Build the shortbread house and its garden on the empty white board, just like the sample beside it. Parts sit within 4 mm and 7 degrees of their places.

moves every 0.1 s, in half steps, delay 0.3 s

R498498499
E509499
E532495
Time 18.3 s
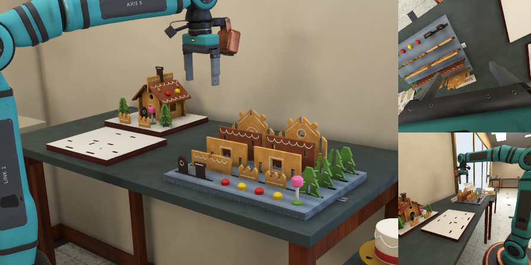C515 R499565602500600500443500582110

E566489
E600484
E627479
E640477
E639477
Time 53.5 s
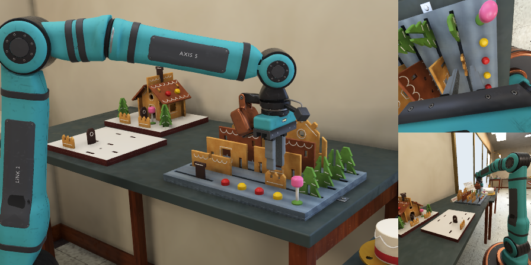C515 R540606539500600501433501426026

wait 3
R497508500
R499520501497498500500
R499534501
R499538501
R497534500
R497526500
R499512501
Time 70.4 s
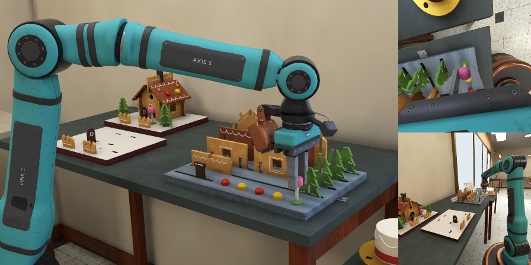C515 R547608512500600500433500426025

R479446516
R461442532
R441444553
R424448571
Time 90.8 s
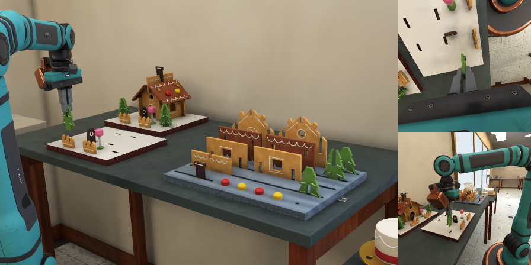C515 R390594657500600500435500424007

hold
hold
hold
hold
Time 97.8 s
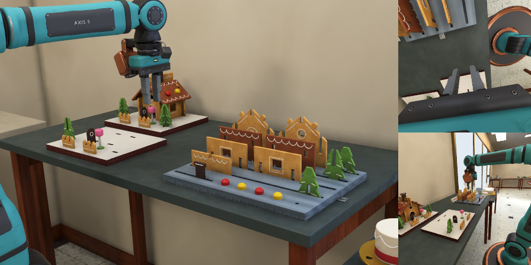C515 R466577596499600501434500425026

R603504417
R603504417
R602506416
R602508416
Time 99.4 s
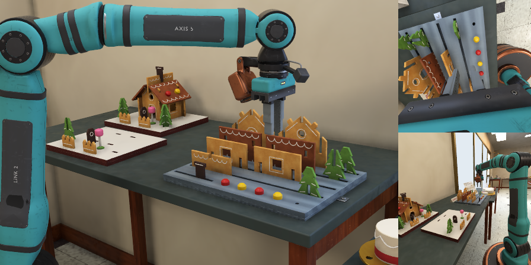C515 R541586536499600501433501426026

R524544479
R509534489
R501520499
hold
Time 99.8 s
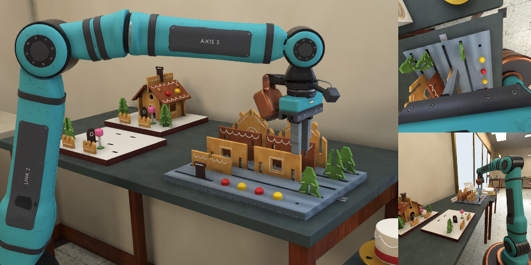C515 R553595527499600501433500426026

hold
hold
hold
hold
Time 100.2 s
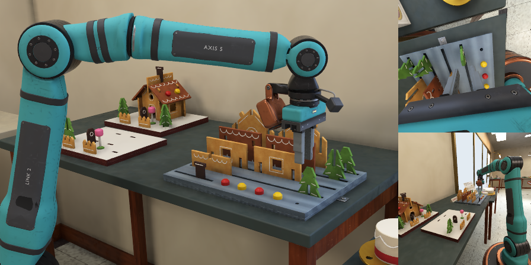C515 R554599526500600501433500426026

R496496501
R496496504
hold
hold
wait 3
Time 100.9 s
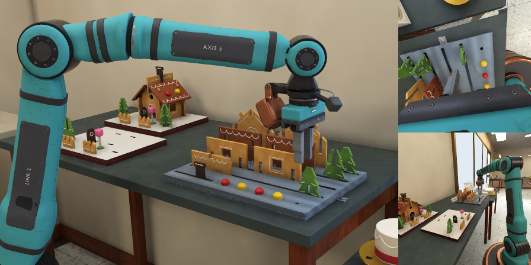C515 R553599526500600501433500426026

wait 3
R497508500499500499500
R497520500
R497534500499498499500
R497542500
R497544500
R497542500
R497532500
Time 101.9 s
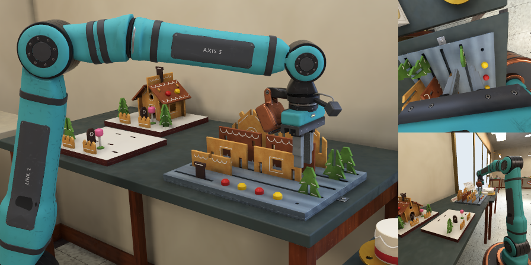C515 R553602526500600500433500426026

R496524501
hold
R499502501
hold
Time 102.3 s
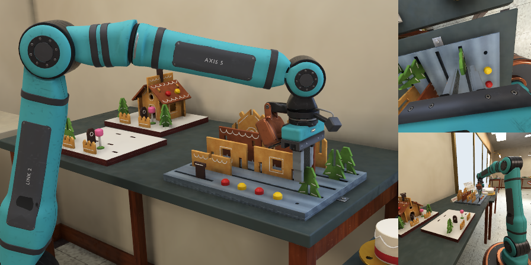C515 R553610526500600500434500425026

R497498500500500500482
R497496500
hold
hold
hold
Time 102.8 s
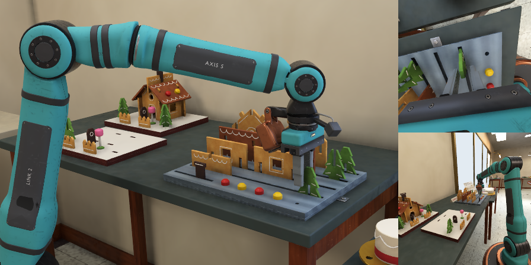C515 R553612526500600500434500425026

hold
R499484501
R496470501
R493456504
R487448509
R470442521
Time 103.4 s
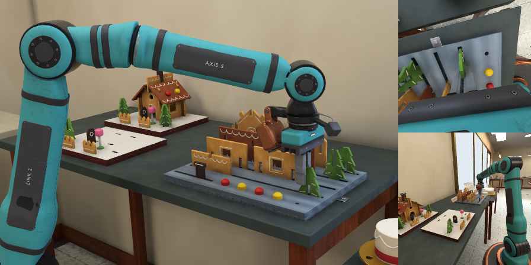C515 R553611526500600500434500425007

R453438534500496500500
R430438551500490500500
R415440564500484500500
R406448571500480500500
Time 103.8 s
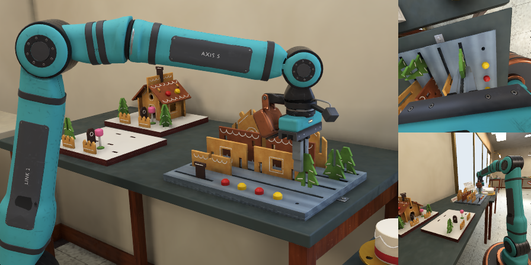C515 R551603528500600500434500425007

R402454573500478500500
R401458574500476500500
R400462576500474500500
R397464577501472502500
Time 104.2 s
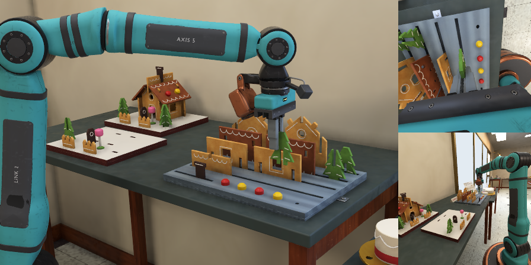C515 R537593539501600500440500420007

R397468578501470502500
R398470577501470502500
R399472577502468499500
R398474578502466499500
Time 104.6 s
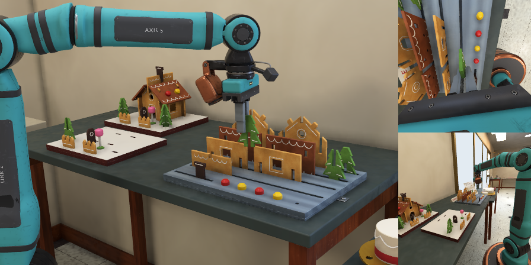C515 R519586552501600499454500411007

R396474578503466501500
R397476577501466502500
R397478578500464502500
R396480579500464500500
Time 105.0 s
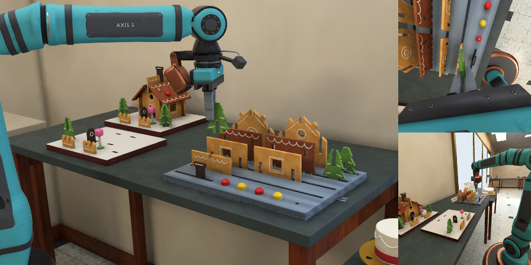C515 R499581568501600500476500403007

R396480578502462500500
R396482577502462502500
R398484577502462502500
R398486579502464502500
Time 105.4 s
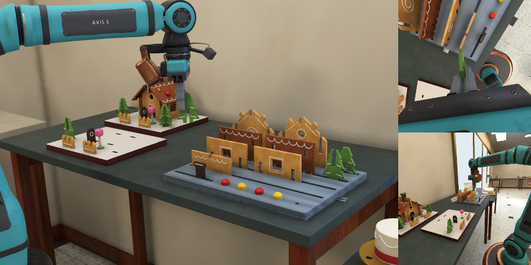C515 R482577581501600499495500400007

R397486579502464500500
R396488578502464502500
R396488579501464502500
R396490579501466503500
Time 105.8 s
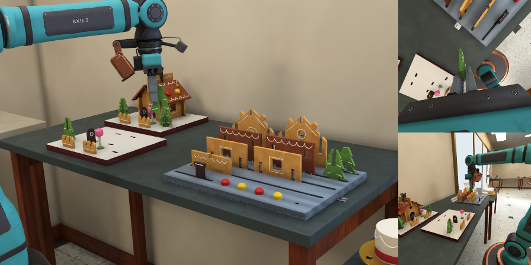C515 R464575595501600500518500402007

R395492581502466501500
R396494579502468501500
R395496580502468501500
R395496581501470503500
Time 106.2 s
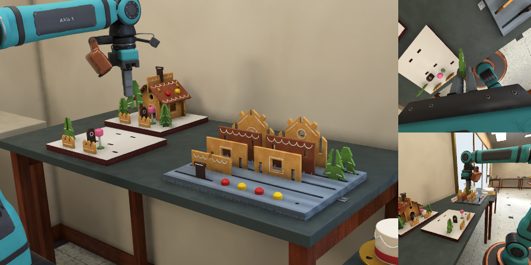C515 R445573610500600500540500408007

R395498580501470503500
R395502580502474501500
R395506580502476501500
R395510578502478501500
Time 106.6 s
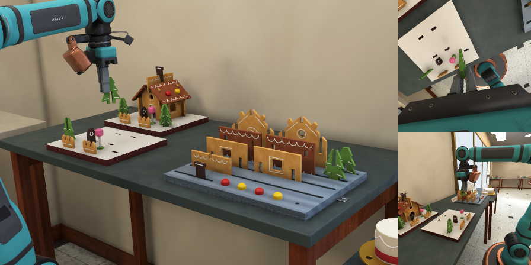C515 R423572626501600500559499419007

R398516580500478503500
R401524576501484501500
R408532572501488501500
R425540557
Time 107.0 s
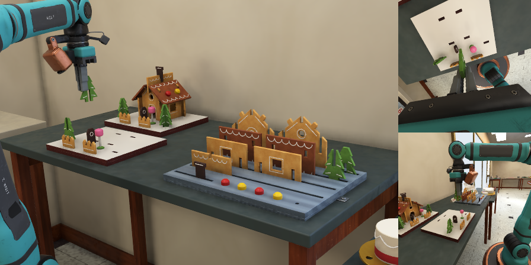C515 R407573638501600500570499428007

R445546543
R468542525
R485534510
R496520501
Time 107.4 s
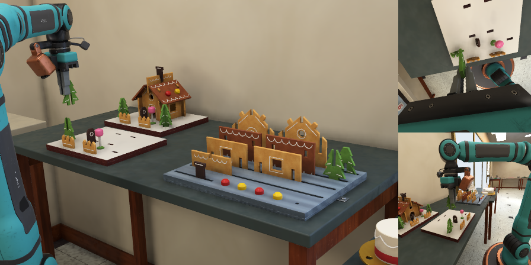C515 R390579651501600500576499435007

hold
hold
hold
hold
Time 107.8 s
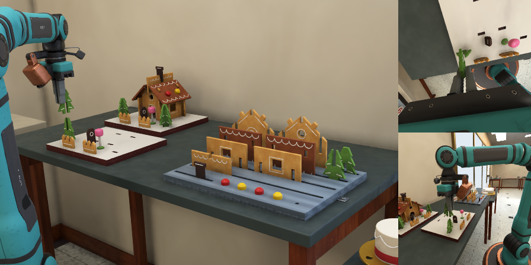C515 R386586654500600500576500435007

hold
R500498497
R502498496
hold
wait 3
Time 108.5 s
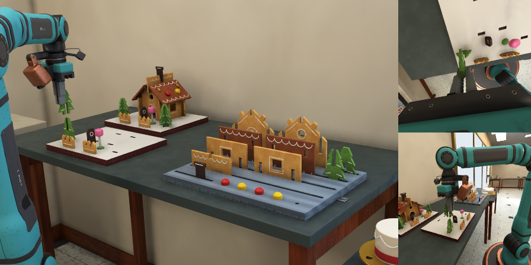C515 R387586654500600500576500435007

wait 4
R499504498
R499512498
R499518498
R499520498
R500524497
R500530497
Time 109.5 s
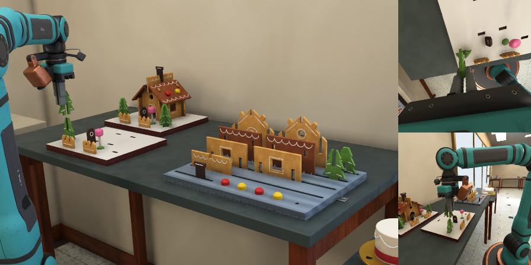C515 R387587654500600500576500435007

R500530497
R497528497
R497522497
R499516498
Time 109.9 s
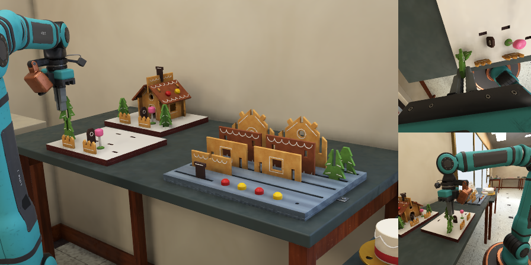C515 R387592654500600500576500435007

R500508497
hold
hold
R499498498
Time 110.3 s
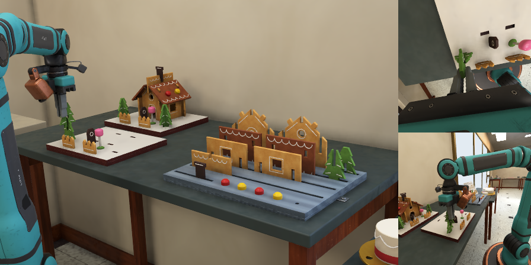C515 R387597654500600500576500435007

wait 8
R500502497
R500506497
R500510497497498500500
R500510497
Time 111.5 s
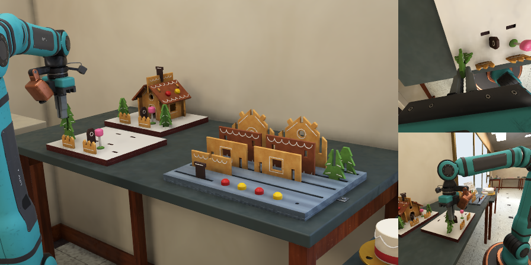C515 R387597654500600500576500435007

R499510498500500500500
R500508497
hold
R500500497
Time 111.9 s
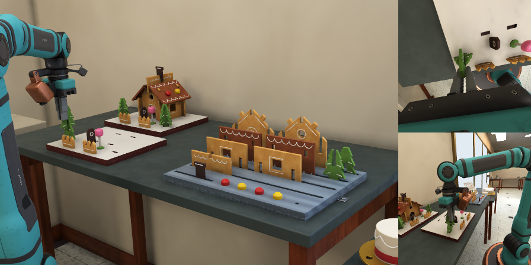C515 R387599654500600499576499435007

hold
hold
R499498498
hold
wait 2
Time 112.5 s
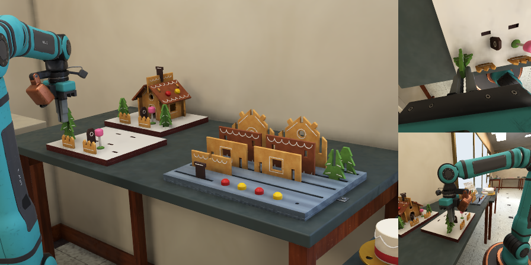C515 R387601654500600500576500435007

hold
R499506498
R499512498
R499520498
R499524496
R499526496
R500524497
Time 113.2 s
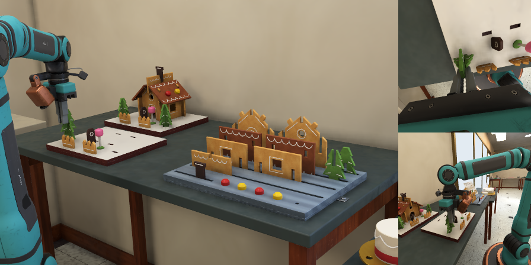C515 R387603655500600500576500435007

R499520498
R499514498
R499508498
hold
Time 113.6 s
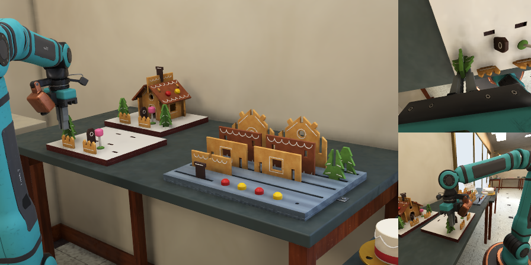C515 R387607654500600500576500435007

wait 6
R499498498
hold
hold
hold
R500498497500500500515
hold
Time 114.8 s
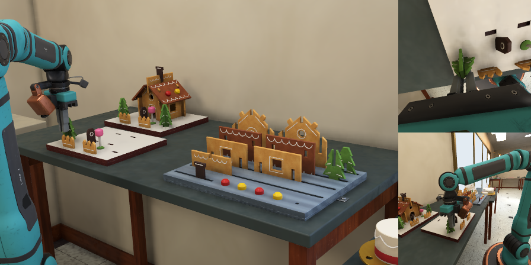C515 R387609654500600500576500435007

hold
hold
hold
hold
hold
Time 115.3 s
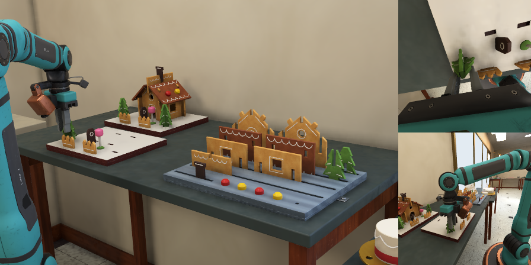C515 R387609654500600500576500435022

hold
R499482498
R499468498
R499450498
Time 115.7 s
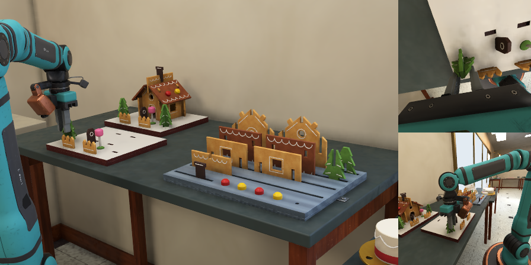C515 R387609654500600500576500435022

R502444496
R506438495
R514438488
R534438479500502500500
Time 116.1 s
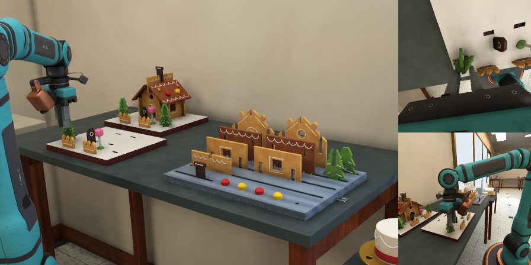C515 R387604654500600500576500435022

R558440463500504500504
R583446449500510500500
R599452440500516500500
R607460436499520499500
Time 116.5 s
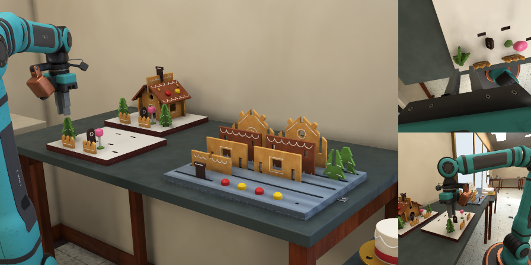C515 R389593653500600500576500435022

R612466435500522497500
R613472434500524497500
R613476433500526497500
R614480434498528499500
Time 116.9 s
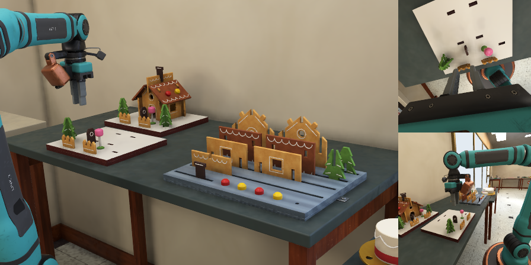C515 R406584643499600500570501429026

R616482433498530499500
R615484432498532499500
R615486432499534497500
R615488432499534497500
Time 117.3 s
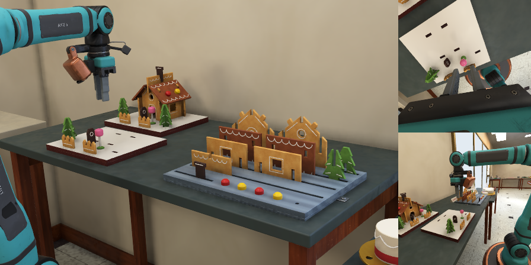C515 R427580632499600500558500418026

R616488431499536497500
R616490431499536497500
R617492433499536497500
R617496433499536497500
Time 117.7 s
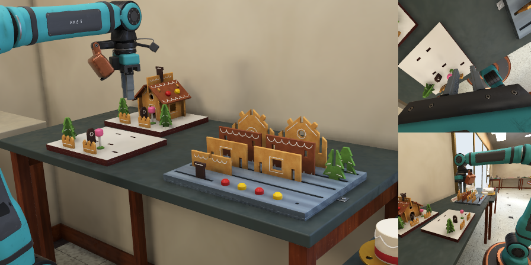C515 R448577619499600500540501408026

R616496432499538498500
R617498433498538498500
R616496432498538498500
R617500434498536498500
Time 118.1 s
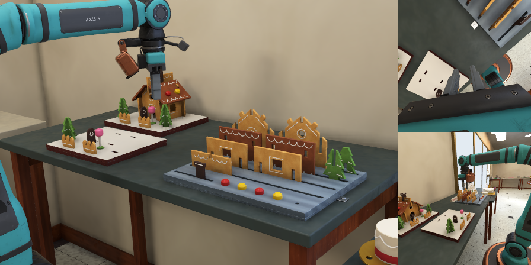C515 R469576607499600501519501402026

R617500431498536498500
R617502432498536500500
R615502432500536500500
R615506433500536498500
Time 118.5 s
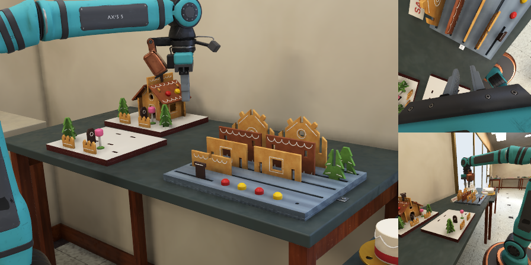C515 R493576594500600500492500400026

R614506432500534498500
R615508435498534499500
R617510435497532499500
R616512434497530499500
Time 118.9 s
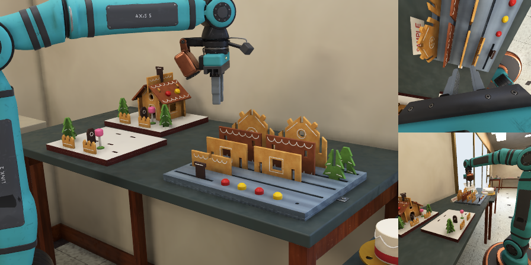C515 R511576583499600501473500404026

R615514434499528498500
R612516433499526498500
R613518435499526498500
R611522437499524498500
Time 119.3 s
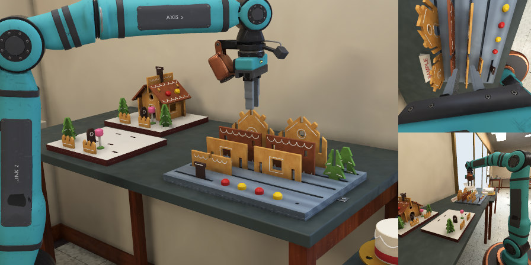C515 R533578571499600500454500411026

R609528437499520498500
R604534439499516498500
R596540444499510498500
R579546454500506500500
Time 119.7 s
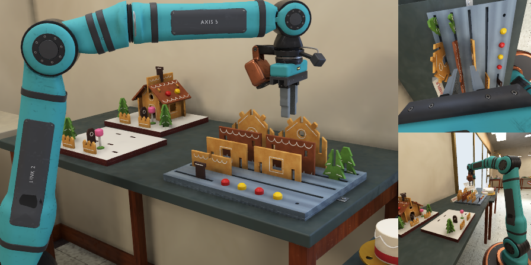C515 R554581559500600500440500420026

R556550467
R531544481
R510534494
R501520499
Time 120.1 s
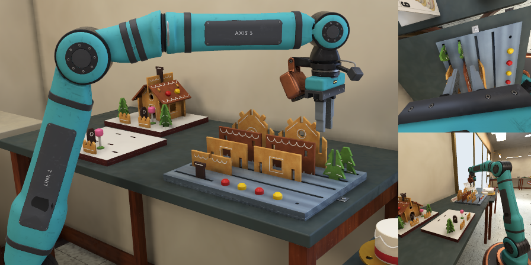C515 R572589548499600500434499425026

hold
R497498500
hold
hold
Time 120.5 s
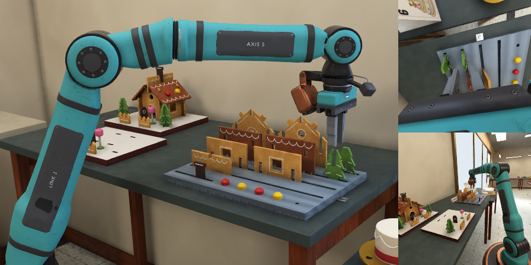C515 R577596546499600500433499425026

hold
hold
R496496504
hold
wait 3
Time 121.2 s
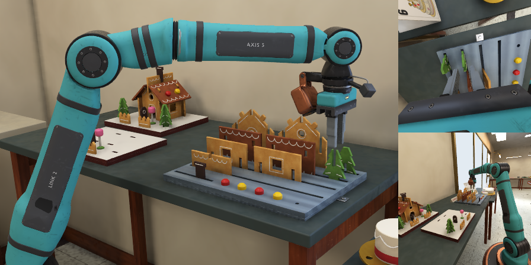C515 R577596546499600500434499425026

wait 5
R497508500
R497520500500500497500
R497534500
R497538500
R497532500
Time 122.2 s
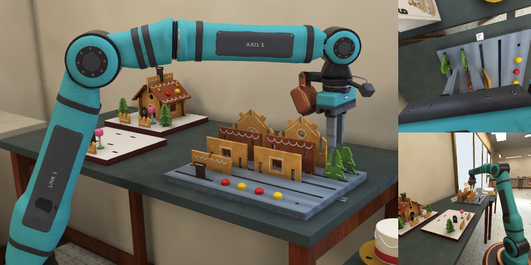C515 R576597546499600500434499425026

R497524500
R497512500
hold
hold
